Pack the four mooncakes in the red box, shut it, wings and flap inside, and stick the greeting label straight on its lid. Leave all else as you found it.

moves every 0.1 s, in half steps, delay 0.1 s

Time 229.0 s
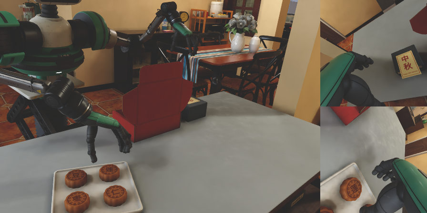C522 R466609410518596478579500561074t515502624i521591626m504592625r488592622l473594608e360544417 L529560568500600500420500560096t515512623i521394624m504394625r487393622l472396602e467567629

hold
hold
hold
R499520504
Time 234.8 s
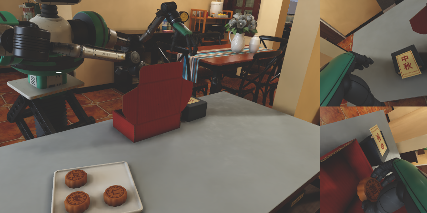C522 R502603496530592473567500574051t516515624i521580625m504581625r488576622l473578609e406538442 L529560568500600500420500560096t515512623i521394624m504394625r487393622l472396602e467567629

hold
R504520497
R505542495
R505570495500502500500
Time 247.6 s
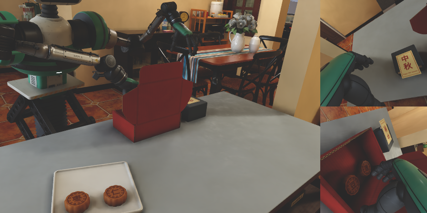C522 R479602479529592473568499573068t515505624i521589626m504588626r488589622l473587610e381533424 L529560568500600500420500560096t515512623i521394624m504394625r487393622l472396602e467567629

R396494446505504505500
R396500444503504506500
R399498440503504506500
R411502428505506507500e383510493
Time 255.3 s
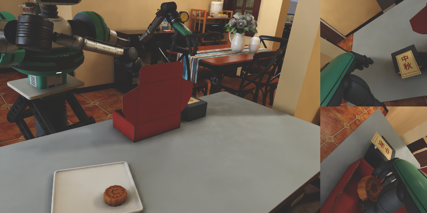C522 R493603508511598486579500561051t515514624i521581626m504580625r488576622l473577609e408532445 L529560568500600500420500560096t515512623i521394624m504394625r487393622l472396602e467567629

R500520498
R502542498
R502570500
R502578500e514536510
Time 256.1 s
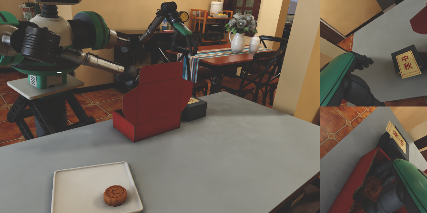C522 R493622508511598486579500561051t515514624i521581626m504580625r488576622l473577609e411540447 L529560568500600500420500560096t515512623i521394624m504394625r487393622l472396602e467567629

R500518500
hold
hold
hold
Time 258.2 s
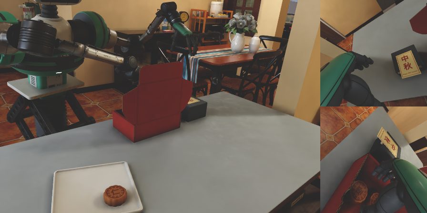C522 R493609507511598486579500561068t515505625i521589626m504588625r487589622l472591608e409534445 L529560568500600500420500560096t515512623i521394624m504394625r487393622l472396602e467567629

R425468429500504502500e425472437
R415488417500506502500e410482432
R411496413500506500500e402492435
R411496413500506500500e397492442
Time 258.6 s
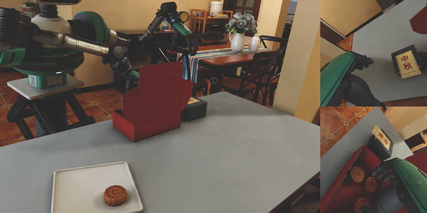C522 R480601494511598486581500559068t515505625i521589626m504588625r487589622l472591608e394527433 L529560568500600500420500560096t515512623i521394624m504394625r487393622l472396602e467567629

R411500415498506502500
R413496415498506502500
R411498413500506502500
R414498409500506502500e374516476
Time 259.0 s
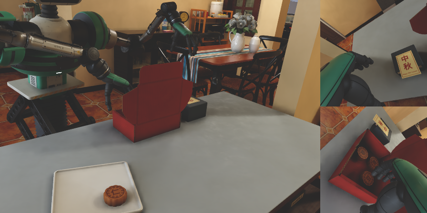C522 R462600477510598485583499555068t515505625i521589626m504588625r487589622l472591608e372527422 L529560568500600500420500560096t515512623i521394624m504394625r487393622l472396602e467567629

R423500403498508502500e378518486
R444504396498508502500e396522495
R467510386500508502500e423526501
R497516381500506502500e459522499
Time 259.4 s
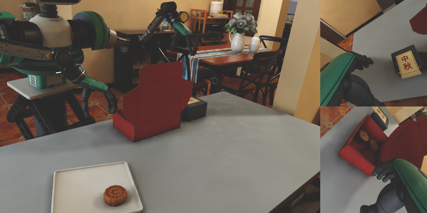C522 R448599458510598485586499551068t515505625i521589626m504588625r487589622l472591608e348531418 L528559568500600500420501560096t515512623i521394624m504394625r487393622l472396602e467567629

R523516383500506502500e498514498
R540520386498506502500e524508496
R548522389498508500500e542510495
R553520392498508500500e550510496
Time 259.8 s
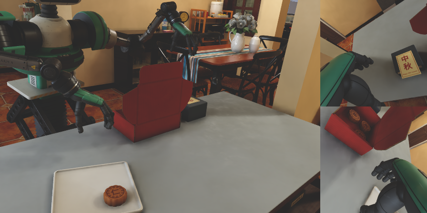C522 R450602435508599485588500548068t515505625i521589626m504588625r487589622l472591608e345535418 L529560568500600500420500560096t515512623i521394624m504394625r487393622l472396602e467567629

R553520392500506500500e554516497
R553518392500506498500e561522498
R553518392498506498500e565526501
R553518394498506500500e574530506
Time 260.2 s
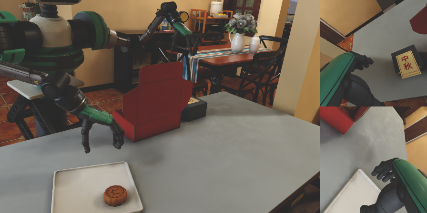C522 R461606413507599485590500543068t515505625i521589626m504588625r487589622l472591608e356538417 L529560568500600500420501560096t515512623i521394624m504394625r487393622l472396602e467567629

R554512396498506500500e579530513
R546512409498506500500e578530518
R535508431
R521506458500504500500
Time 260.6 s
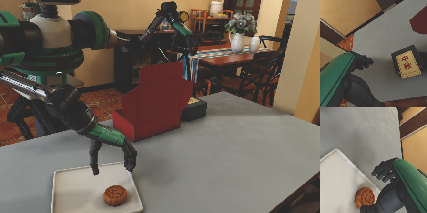C522 R472609393507599485592500540068t515505625i521589626m504588625r487589622l472591608e372544420 L529560568500600500420501560096t515512623i521394624m504394625r487393622l472396602e467567629

R511502480
hold
R500500500498500498500
hold
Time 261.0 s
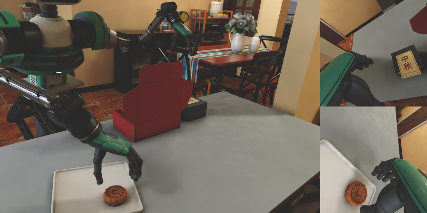C522 R475610387506599485592500538068t515505625i521589626m504588625r487589622l472591608e378547422 L529560568500600500420500560096t515512623i521394624m504394625r487393622l472396602e467567629

hold
R498518498t500497500i500503500m500503500r500503500l500503499
R498536498
R498552498
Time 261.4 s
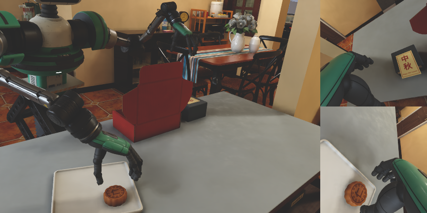C522 R475611388507598484592500539069t515505625i521589626m504589625r487590622l472591608e378547422 L529560568500600500420500560096t515512623i521394624m504394625r487393622l472396602e467567629

R502550500
R500548500
R500538500
R498524500
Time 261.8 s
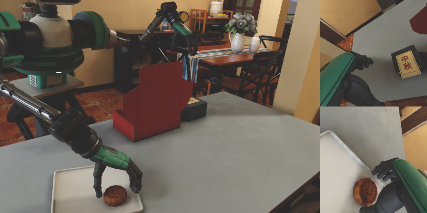C522 R475621387507598484592500539074t515503625i521591626m504591625r487592622l472593607e380553423 L529560568500600500420500560096t515512623i521394624m504394625r487393622l472396602e467567629

hold
hold
hold
Rt500505500i500496500m500494500r500496500l500490502
Rt500510500i500490500m500489500r500490500
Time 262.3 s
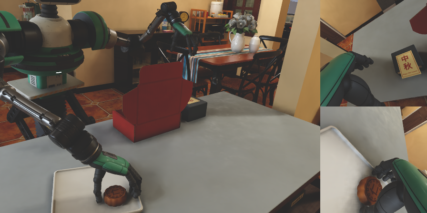C522 R474624387507598484592500539074t515503625i521591626m504591625r487592622l472593607e380554423 L529560568500600500420500560096t515512623i521394624m504394625r487393622l472396602e467567629

Rt500511500i500489500m500488500r500489500l500491501
Rt500509500i500491500m500495500r500495500l500495500
Rt500498500r500495500
Rt500502500i500499500m500499500r500495500l500497500
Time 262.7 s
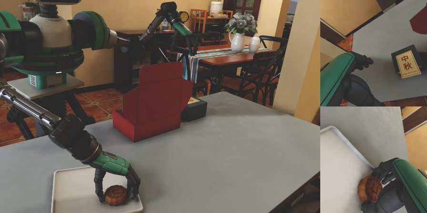C522 R474624387507598484592500539056t515511625i521582626m504581625r487582622l472582609e380554423 L529560568500600500420500560096t515512623i521394624m504394625r487393622l472396602e467567629

Rt500507499i500498499m500498499
Rt501513499i500497499m500497499
Ri499496499
Rt500511499i499492500m500494500r500497500l500497500
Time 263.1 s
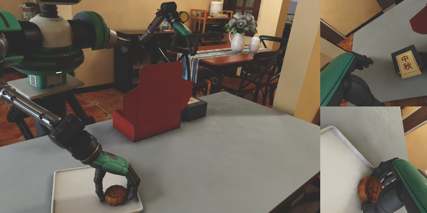C522 R474624387507598484592500539054t515512624i521582625m504581625r488577622l472579609e380554423 L529560568500600500420500560096t515512623i521394624m504394625r487393622l472396602e467567629

R500488500
R500470500e499478494
R497448507t500511499
R491430522500498500500
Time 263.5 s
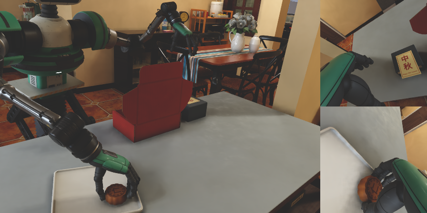C522 R475622387507598484592500539053t515512624i521581626m503580626r488574622l472577609e380553423 L529560568500600500420500560096t515512623i521394624m504394625r487393622l472396602e467567629

R480432548500496500500
R466452579500494500500
R456472601500494500500e422460482
R453480607500494500500e429460489
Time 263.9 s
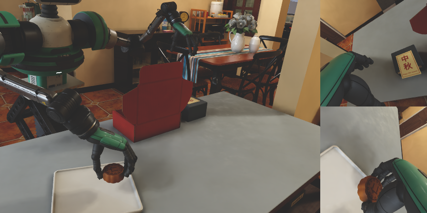C522 R471610396507598484591500541053t515512624i521581626m503580626r488574622l472577609e370544419 L529560568500600500420500560096t515512623i521394624m504394625r487393622l472396602e467567629

R455482609502492500500e440462496
R455482609502492502500e449472498
R455482609502492502500e451478500
R455484607500492502500e456480501
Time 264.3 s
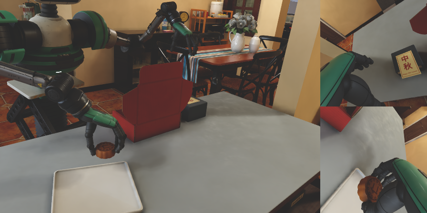C522 R461607417508598484589500545053t515512624i521581626m503580626r488574622l472577609e356537418 L529560568500600500420500560096t515512623i521394624m504394625r487393622l472396602e467567629

R455482607500492500500
R455482607500494500500
R459482608502494500500
R470484610502492502500e494482503
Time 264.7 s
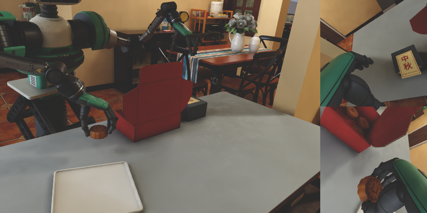C522 R452604438509598484587500549053t515512624i521581626m503580626r488574622l472577609e348533418 L529560568500600500420500560096t515512623i521394624m504394625r487393622l472396602e467567629

R488488613502492502500e525476502
R511490614500492502500e557474503
R534494608500492500500e584476506
R555500600502492500500e604476513
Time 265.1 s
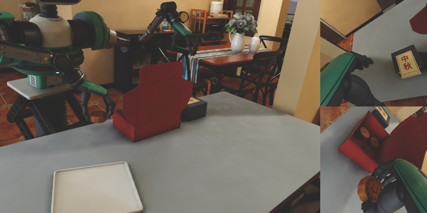C522 R449601460509598485585500553053t515512624i521581626m503580626r488574622l472577609e352529419 L529560568500600500420500560096t515512623i521394624m504394625r487393622l472396602e467567629

R570504592502492500500e617484523
R577504587502492500500e617490531
R580504582502494500500e612496538
R577506576500494500500e604502544
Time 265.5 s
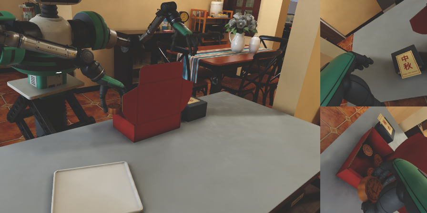C522 R462601480510598486582500558053t515512624i521581626m503580626r488574622l472577609e374525423 L529559568500600500420500560096t515512623i521394624m504394625r487393622l472396602e467567629

R570502566500494498500e584506543
R553502550e560510533
R533500531502498498500e536504522
hold
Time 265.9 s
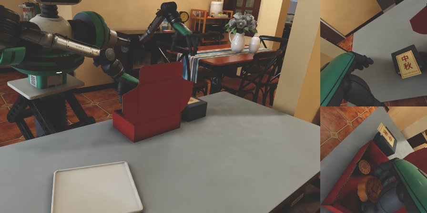C522 R475602493510598486579501561053t515512624i521581626m503580626r488574622l472577609e392526431 L529560568500600500420500560096t515512623i521394624m504394625r487393622l472396602e467567629

Rt499512499i500494499m501495499
hold
hold
R500520500
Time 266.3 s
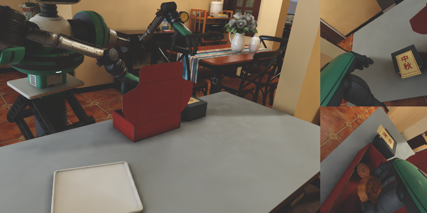C522 R477603495511599487579500561053t514512624i521581625m504580626r488574622l472577609e394526433 L529560568500600500420500560096t515512623i521394624m504394625r487393622l472396602e467567629

R498542500
R498570498
R500580498
R500574500e514540502
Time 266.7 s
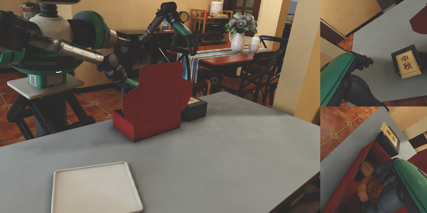C522 R477610495511599487579500561053t514512624i521581625m504580626r488574622l472577609e395531433 L529560568500600500420500560096t515512623i521394624m504394625r487393622l472396602e467567629

R498556500
R500538498
R500528500
R498516500
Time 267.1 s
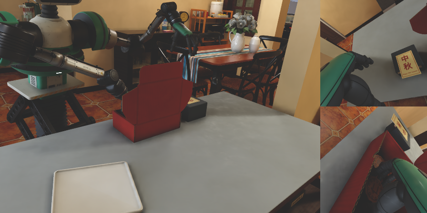C522 R477623495511599487579500561053t514512624i521581625m504580626r488574622l472577609e397538433 L529560568500600500420500560096t515512623i521394624m504394625r487393622l472396602e467567629

R498506500t501512499
hold
hold
Rt501506500i500497500m500497499
Rt499500500i500499500m500500501
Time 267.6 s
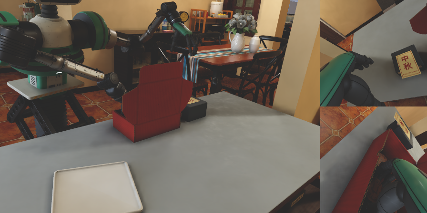C522 R477625495511598486579500561053t515512624i521581625m504580626r488574622l472577609e398540433 L529560568500600500420500560096t515512623i521394624m504394625r487393622l472396602e467567629

Rt499499500i500501500m500501500r500501500l500501500
Rt499499500i500502500m500502500r500502500l500502500
Rt500499500i500503500m500502500r500503500l500503500
Rt500498500i500503500m500503500r500504500l500504500
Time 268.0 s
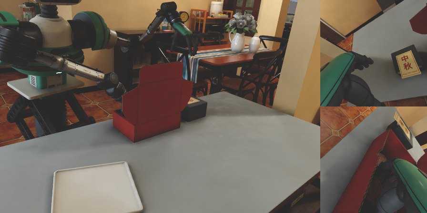C522 R477625495511598486579500561057t514510625i521582625m504581626r488575622l472577609e398540433 L529560568500600500420500560096t515512623i521394624m504394625r487393622l472396602e467567629

Rt500494500i500506500m500507500r500511500l500511500
Rt501495500i500504500r500512500l501509500
Rt501497500
Rl501502500
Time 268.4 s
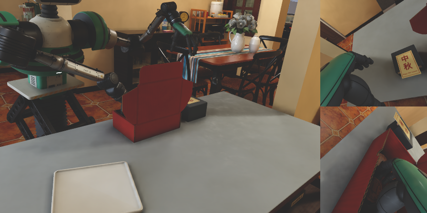C522 R477625495511598486579500561068t515505625i521588625m504588626r487587622l472589609e398540433 L529560568500600500420500560096t515512623i521394624m504394625r487393622l472396602e467567629

R500488500
R500468500l500502500
R500440500
R498412500e484440499
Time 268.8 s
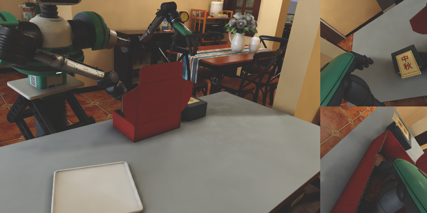C522 R477622495511598486579500561068t515505625i521588625m504589626r487589622l473589609e397538433 L529560568500600500420500560096t515512623i521394624m504394625r487393622l472396602e467567629

R496398503500506500500e482436501
R493398507502516502500e480440501
R489418510505526503500e484458503
R490438512507534505500e493466507
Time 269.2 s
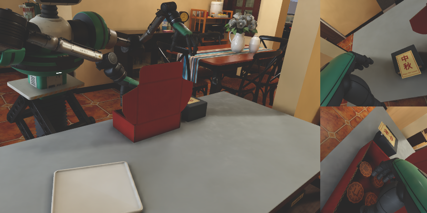C522 R476604495510599487582499557068t515505625i521588625m504589626r487589622l473591608e394527433 L529560568500600500420500560096t515512623i521394624m504394625r487393622l472396602e467567629

R486456512507538505500e497474509
R486462514509540503500e500472512
R488468512507534503500
R491474510505526503500
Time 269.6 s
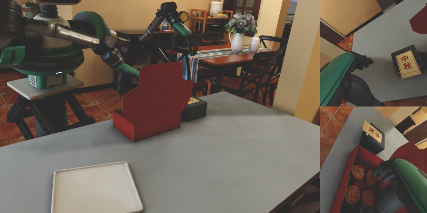C522 R473594498505599490594499535068t515505625i521588625m504589626r487589622l473591608e392521434 L529560568500600500420500560096t515512623i521394624m504394625r487393622l472396602e467567629

R495484505502516502500
hold
R498498500500502500500
hold
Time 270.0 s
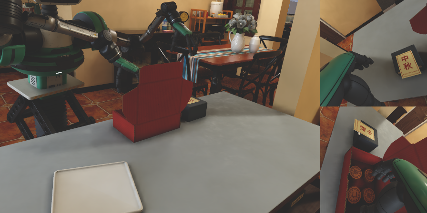C522 R472590499502600491597500522068t515505625i521588625m504589626r487589622l473591608e393518435 L529560568500600500420500560096t515512623i521394624m504394625r487393622l472396602e467567629

hold
R500498500
R500488500e500520490 L498488500e500492498
R500472500e497536482 L498472500e499480496
R500456498e495534483 L498454500500500498500e497462496
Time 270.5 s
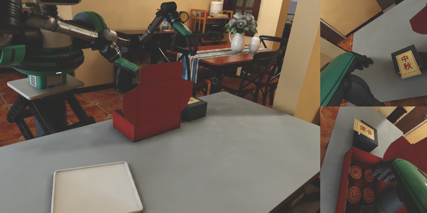C522 R472589499502600491597500522068t515505625i521588625m504589626r487589622l473591608e393519435 L529559568500600500420500560096t515512623i521394624m504394625r487393622l472396602e467567629

R498446498e492522489 L496446501e498450498
R500440498e493514495 L498440502e500444500
R500448500e494508499 L500448502e500448500
R502456498500502500500e494502503 L502454500e498454500
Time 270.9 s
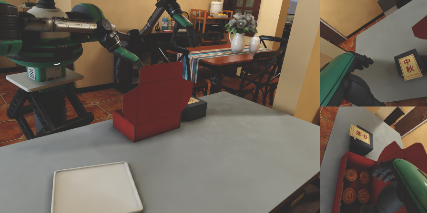C522 R472578499502600491597500523068t515505625i521588625m504589626r487589622l473591608e391524432 L528548568501600499420501560096t515512623i521394624m504394625r487393622l472396602e467557629

R502458498e495498505 L502458498e496454501
R500458498e495498505 L500456498e496454499
R498458500e495504507 L500458500e496456499
R500464500e495510509 L500464500e495462497
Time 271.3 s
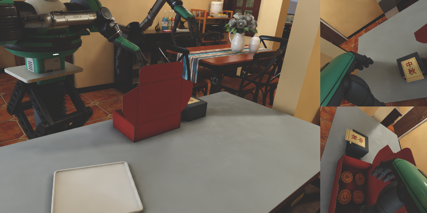C522 R472570499502600491598500522068t515505625i521588625m504589626r487589622l473591608e390524433 L528539568501600499420501560096t515512623i521394624m504394625r487393622l472396602e467548629

R502480498e496522511 L502480498e495476497
Re497528509 L502494498500500502500e497492496
hold
hold
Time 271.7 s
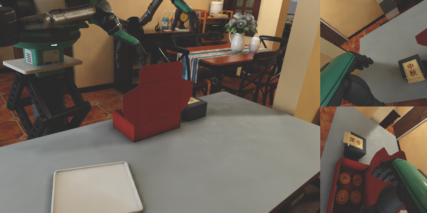C522 R472565499502600492597500522068t515505625i521588625m504589626r487589622l473591608e389527435 L529535568500600500420501560096t515512623i521394624m504394625r487393622l472396602e466542628

hold
hold
hold
B500504497
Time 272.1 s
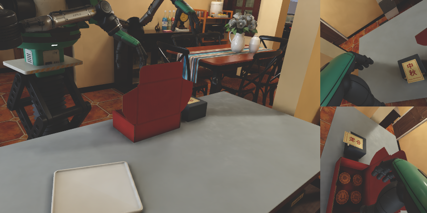C522 R472565499502600491597500522068t515505625i521588625m504589626r487589622l473591608e389528435 L529535568500600500420500560096t515512623i521394624m504394625r487393622l472396602e466542628

B499512491
R500500502 B499523482
B498532475
B498540470
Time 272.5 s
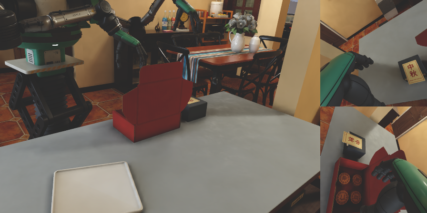C522 R473565499502600492598499520068t515505625i521588625m504589626r487589622l473591608e389528438 L531534567500600500421500562096t515512623i521394624m504394625r487393622l472396602e470542629

B498546466
B498549463
B498550461
B498549461
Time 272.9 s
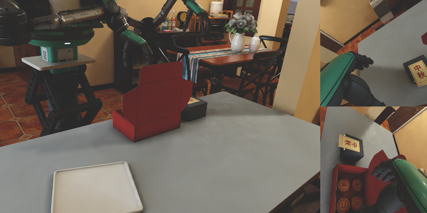C522 R479565506501600491599500511068t515505625i521588625m504589626r487589622l473591608e390528452 L543535568500600500427500569096t515512623i521394624m504394625r487393622l472396602e488542634

B499547463
B499542468
B498535474
B498527480
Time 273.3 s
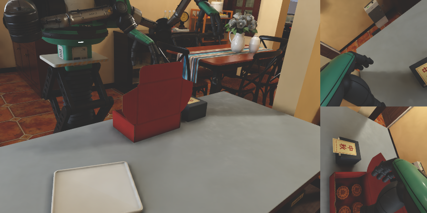C522 R486565511500600491600500501068t515505625i521588625m504589626r487589622l473591608e392528466 L557535566500600500435500576096t515512623i521394624m504394625r487393622l472396602e508542638

B499517487
hold
hold
hold
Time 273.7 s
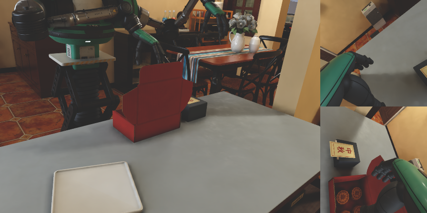C522 R490565514500600491600500497068t515505625i521588625m504589626r487589622l473591608e393528472 L562535566500600499438500578096t515512623i521394624m504394625r487393622l472396602e516542639

hold
hold
hold
hold
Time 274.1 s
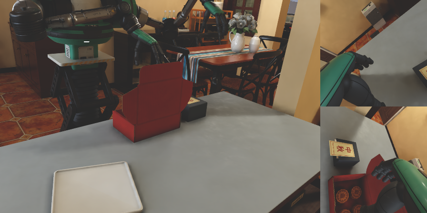C522 R489565513500600491600500497068t515505625i521588625m504589626r487589622l473591608e393528472 L561535565500600500438500578096t515512623i521394624m504394625r487393622l472396602e516542639

hold
hold
R498492488499506496500t500497500i500504500m500503500r500504499l500503499 L487502484497500505500t500497501i500503501m500503500r500503500l500502501
R498484476499514492500t500495500i500506500m500506500r500506499l500505498 L478506465491500510500t500492501i500508501m500509500r500509500l500506503
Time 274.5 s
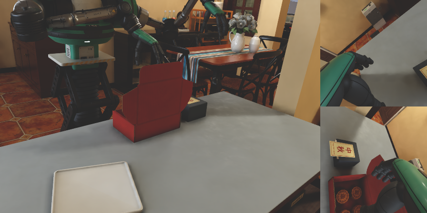C522 R489565513500600491600500497068t515505625i521588625m504589626r487589622l473591608e393528472 L561535565500600500438500578096t515512623i521394624m504394625r487393622l472396602e516542639

R499474460496522488500t500495500 L462510441486500516500t500488501i500511501m500512500r500512500l500508504
R497466448496528487500r500503500 L451514425482500523500t500488500i500512500m500512500r500512500
R498460439495534483500m500501499 L441516412480500528500t500489500i500511500m500512500r500512500l501504502
R498460438495536481500 L440518407478500528500t500488500i500511500m500512500r500512500l501507503
